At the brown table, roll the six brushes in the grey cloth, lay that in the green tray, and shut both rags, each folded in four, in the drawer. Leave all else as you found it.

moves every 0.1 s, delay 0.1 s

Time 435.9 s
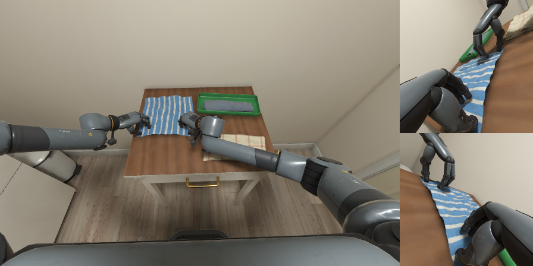C553 R483654369481596522436471571033t516522623i526572625m506572625r485572621e579600290 L432653368521596520430529434033t517479624i526429625m506428625r485429621e386553284 E498554

R503502496t501496500 L498501492
R502502497500499499500t501496500 L499501496
Lt500502500
R501502500 Lt500501500
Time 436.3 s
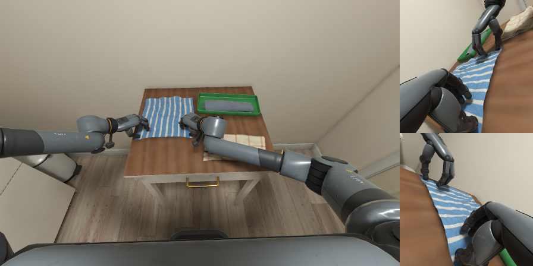C553 R484654367481596521434472570034t517522623i526572625m506572625r485572621e581599290 L432653365520596519430528434034t517479624i526429625m506428625r485429621e384552282 E498554

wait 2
R500501500498500499500 L500501500499499501500
R500501500497500498500 L501500500498499502500t500501500
R500499500495500496500 L501499500496500504500
R500498499494499495500t499498501 L501498501494500506500
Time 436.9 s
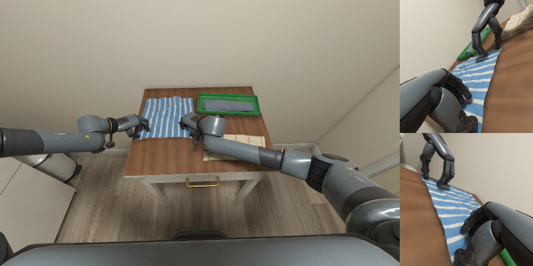C553 R485654367483597519434475570034t517521623i526572625m506572625r485572621e582597291 L432654365518597518430525433034t517479623i526429625m506428625r485429621e384552282 E498554

R499499499493499494500t499500501 L501499501494499506500t500499500
R499501499493500493500t500503500 L501501500494499506500
R499501500494500494500 L501503499494499506500
R499502499495500496500 L501502500495499505500
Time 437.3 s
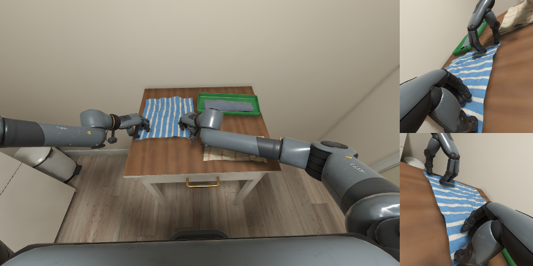C553 R485654366492599509431488572035t517520624i526572625m506572625r485572621e580591297 L431654365509599509429513431033t517479623i526429625m506428625r485429621e387546286 E498554

R500502500497500497500 L500502500497500503500
R500501500498500498500 L500501500498500502500
hold
hold
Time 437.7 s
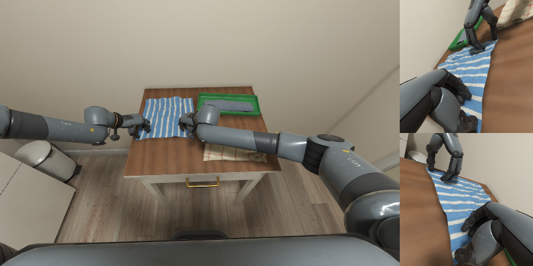C553 R485655366497600503431495572034t517522624i526572625m506572625r485572621e578589300 L431655364504600503429505430033t517479623i526429625m506428625r485429621e391543290 E498554

L500500500
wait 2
R500502500 L500501500
R500503500 L500503500
R500504499 L500503500
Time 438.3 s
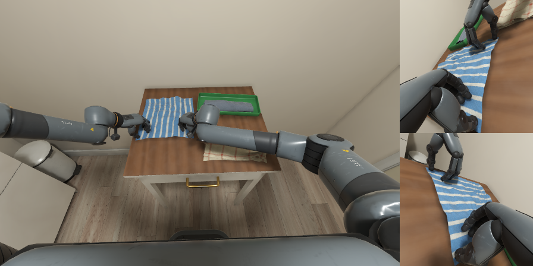C553 R485655366497600503431495572034t517522624i526572625m506572625r485572621e578589300 L431655364503600503429505429033t517479623i526429625m506428625r485429621e391543290 E498554

R500504500 L500503500
R500505500
hold
L500504501
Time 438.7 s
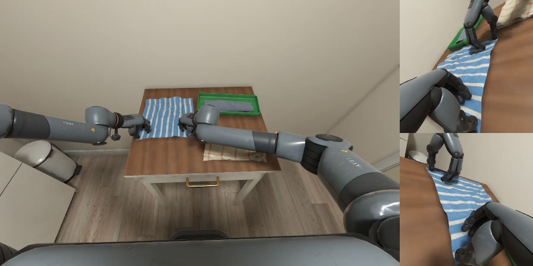C553 R485655367497600503431495572034t516522624i526572625m506572625r485572621e577589301 L431655365503600503429505429033t516479623i526429625m506428625r485429621e391544291 E498554

Rt501501500 Lt501499501
hold
L499503500t502498500
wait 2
Rt502501500
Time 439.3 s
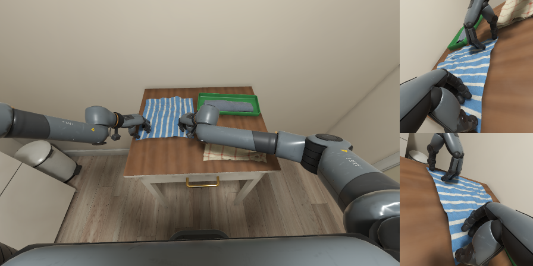C553 R485655367497600503431496572033t516522624i526572625m506572625r485572621e577589301 L431655365503600503429504429033t517478624i526429625m506428625r485429621e391544291 E498554

hold
Rt501503500i500498500m500497500r500498500 Lt501497500i500502500m500502500r500502500
R499504501t501506499m500498499r501494500 L501503501t501494499i500505499m500502499r501507500
R498504502t501512498i500494499m500497499 L502503502t501488498i499508498m500504499
R498504503t502516496i499492498m500496499 L502503503t501484497i499509498m500505499
R499504503t501513497i499493498r500498500 L502503503t501488497i499507498r500503500
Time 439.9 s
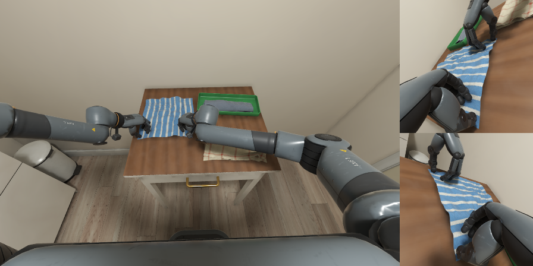C553 R484656367497600503431496572022t517530622i525567624m506569624r486566621e577589301 L432655365503600503429504429019t517470622i525436624m506432624r486435621e391544291 E498554

R499503503t501508498i500495499m500496499r500498500 L502502503t501492498i500505499m500504499r500503500
R498502502i500497500r500497500 L502501502t500495499i500504500m500503500r500504500
R498502502t500503500i500497500m500498500r500497500 L502502502i500503500m500503500
R498502503i500498500m500498500r500497500 L502502502t500497499i500503499m500503500r500503500
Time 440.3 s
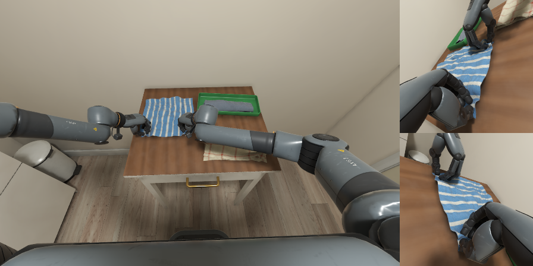C553 R483656368497600503431495572005t518540620i525560623m506564623r486563621e575589301 L433656366503600503429505429003t518459620i525442623m506437623r486439621e392545292 E498554

R498503503t500503500i500498500m500497500 L502502502t500496499i500503499m500503500r500503500
R498503503t500503500i500498500r500497500 L502503503i500503500r500503500
R499504502i500498500m500498501 L502503502
Rt500504499i500497499m500498500r500497500 Lt500496499i500503499m500501500r500502500
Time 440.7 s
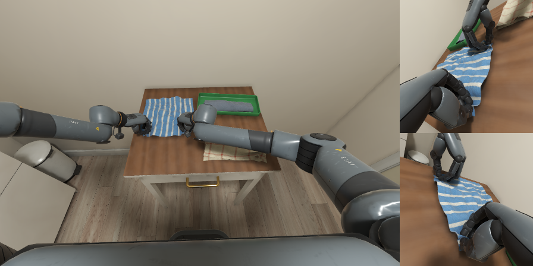C553 R482656369496600503431495572001t518542620i525558623m506561623r486560621e574589302 L434656367503600504429505429000t518457620i524445622m506441623r486442621e393545293 E498554

R500504501i500496499m500497500 Lt501496499i500503499m500502500r500502500
Rt500505499r500498500 L499504501t501496499
hold
Ri500495499m500498500r500499500 Lt501496499m500501500r500501500
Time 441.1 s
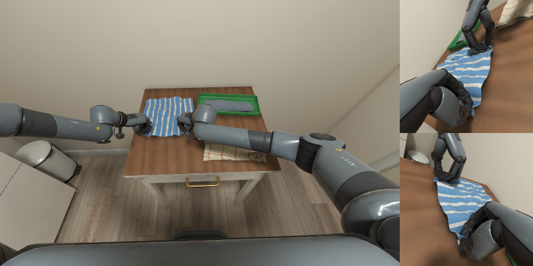C553 R482656369496600504431495572000t518542620i525558623m506560623r486557621e574589302 L434656368504600504429505430000t517456620i524447622m506443622r487444621e393545293 E498554

Rm500497500r500499500 Li500503500
Rt500506498r500498500 Lr500501500
Ri499494498m500497499 Lm500501500r500501500
Rm500497499 L499504500t502495498i500504499r500502500
R501503500 L499503500m500501500
R501501500 L499500499t502494498
R500496499499500499500t501507498 L500496498499500501500
